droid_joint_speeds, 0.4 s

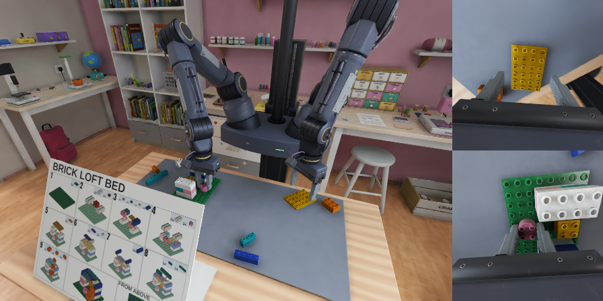R joints 5 47 13 107 -50 40 48, 446 -156 37, 0 0 -100, -1 -100 0, 29. L joints -15 37 -13 125 -32 24 -5, 359 175 56, 0 0 -100, -63 -78 0, 77. Torso joints 541. Base. Camera 993 162 557, -79 -33 -51, -39 92 0

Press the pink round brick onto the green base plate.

[0.01, 0.05, -0.02, 0.00, -0.02, -0.04, 0.00, 1.00, 0.00, 0.00, 0.00, 0.00, 0.00, 0.01, 0.00, 0.30, -0.001, 0.000, 0.000, 0.000]
